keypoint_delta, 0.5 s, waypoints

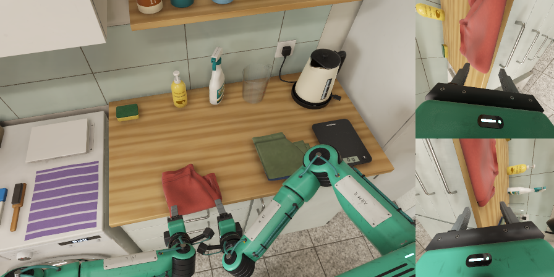R 23 941 339, -23 43 87, -10 -90 42, 70. L -122 945 316, -19 62 76, 16 78 -60, 70. Base. Camera 1871, -1 83 56, 100 2 0

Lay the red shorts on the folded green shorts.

R482517495500495504500493500 L502526491494479528498465508 B500500500
